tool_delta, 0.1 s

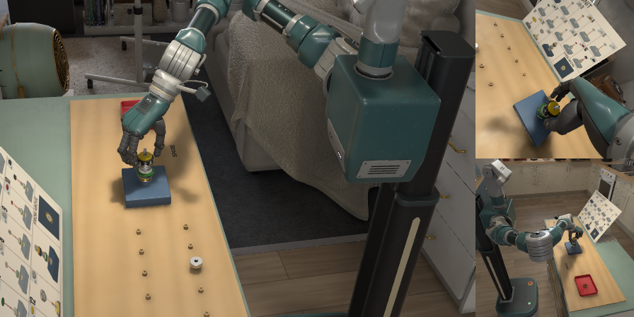R -149 788 1097, 0 100 0, -74 0 -68, 47, tips 15 16 125, 24 78 126, 7 78 126, -10 40 62, -22 39 56. Base. Camera 894, 4 58 81, 100 -7 0

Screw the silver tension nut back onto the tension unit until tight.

R500500500500500500501t500499500i500499500m500500500r500500502l501500502 B500500500
